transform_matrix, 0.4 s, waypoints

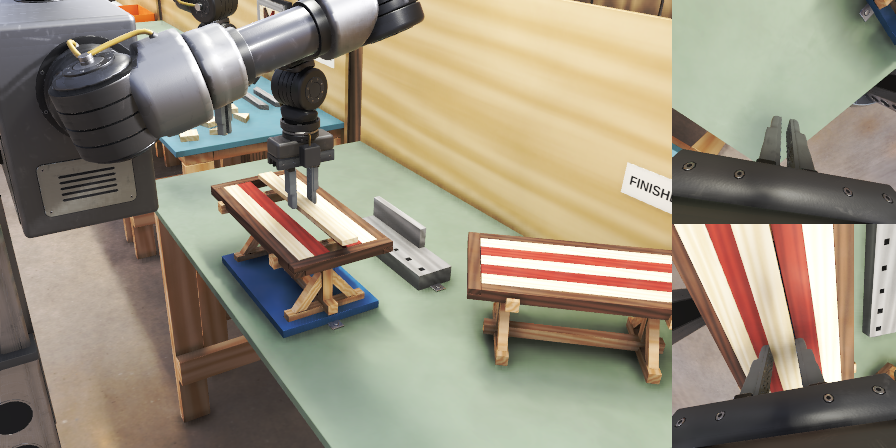R 424 -38 202, 0 -3 -100, 100 0 0, 29. L 439 391 203, 1 0 -100, -87 -50 0, 9. Base. Camera -66 -1016 714, 44 77 -46, 87 -49 1
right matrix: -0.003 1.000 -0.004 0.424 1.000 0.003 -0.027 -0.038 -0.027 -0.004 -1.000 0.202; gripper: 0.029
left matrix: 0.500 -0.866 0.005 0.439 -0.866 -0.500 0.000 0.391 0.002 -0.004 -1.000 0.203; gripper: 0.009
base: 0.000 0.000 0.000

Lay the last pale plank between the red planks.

right matrix: -0.003 1.000 0.001 0.425 1.000 0.003 -0.025 -0.003 -0.025 0.001 -1.000 0.193; gripper: 0.000
left matrix: 0.500 -0.866 0.005 0.439 -0.866 -0.500 0.000 0.390 0.002 -0.004 -1.000 0.203
base: 0.000 0.000 0.001
